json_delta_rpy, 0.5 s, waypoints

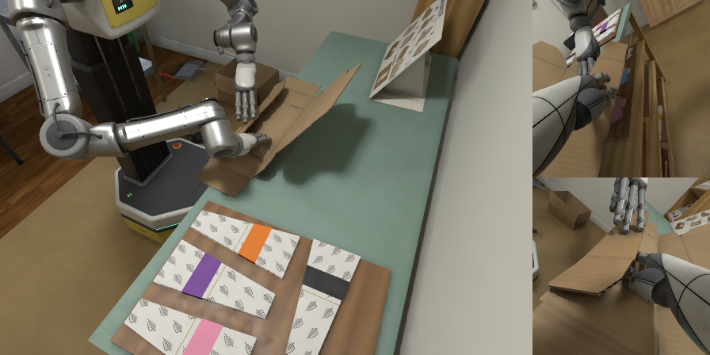R 581 -167 784, 2 4 -100, 4 100 4, 41, tips 30 103 101, 29 156 104, 4 166 110, -19 156 105. L 462 48 814, 3 -2 -100, -47 88 -3, 39, tips 31 -105 101, 29 -155 104, 6 -165 111, -20 -165 94. Base. Camera 947 -753 1525, -28 58 -76, 90 44 0

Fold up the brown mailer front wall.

{"right": {"position": {"x": -2.0, "y": -5.9, "z": -16.5}, "rotation": {"roll": -5.5, "pitch": 1.2, "yaw": 0.1}, "grip": 0.25, "thumb": {"thumb_x": -1.3, "thumb_y": -4.6, "thumb_z": 5.4}, "index": {"index_x": 0.0, "index_y": 0.6, "index_z": -0.5}, "middle": {"middle_x": -0.2, "middle_y": -24.3, "middle_z": 20.3}, "ring": {"ring_x": 0.6, "ring_y": -0.4, "ring_z": 0.4}}, "left": {"position": {"x": -35.8, "y": -0.5, "z": -3.6}, "rotation": {"roll": -6.6, "pitch": -2.7, "yaw": 1.4}, "grip": 0.38, "thumb": {"thumb_x": -0.3, "thumb_y": 0.0, "thumb_z": 0.0}, "index": {"index_x": 0.2, "index_y": 0.3, "index_z": -0.1}, "middle": {"middle_x": -2.2, "middle_y": -0.5, "middle_z": -1.3}, "ring": {"ring_x": -6.9, "ring_y": 9.8, "ring_z": 12.3}}, "base": {"forward": 0.1, "left": -0.2, "turn_left": 0.0}}
